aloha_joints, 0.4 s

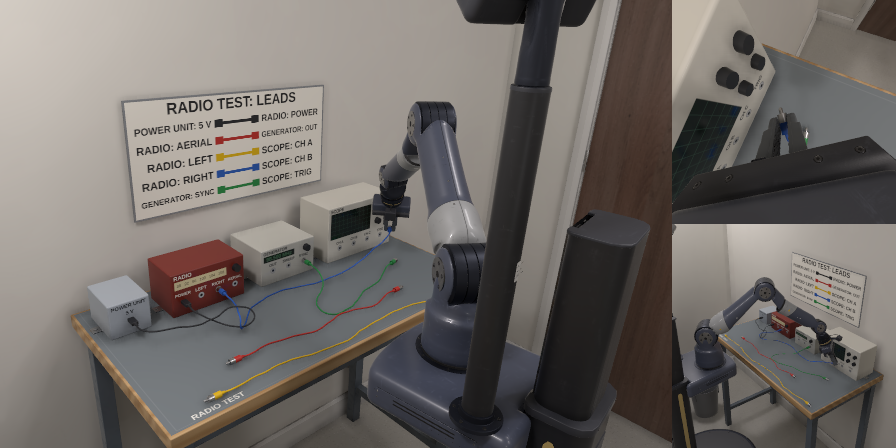R joints 41 57 65 -14 33 27, 541 -450 107, 25 -39 -89, -84 -54 0, 13. Torso joints 577. Base. Camera -333 875 744, 59 -72 -37, -76 -65 4
[0.707, 0.989, 1.134, -0.252, 0.568, 0.479, 0.12, 0.577, 0.000, 0.000, 0.000]

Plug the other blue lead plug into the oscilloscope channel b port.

[0.710, 0.893, 1.270, -0.003, 0.495, 0.006, 0.06, 0.577, 0.000, 0.000, 0.000]
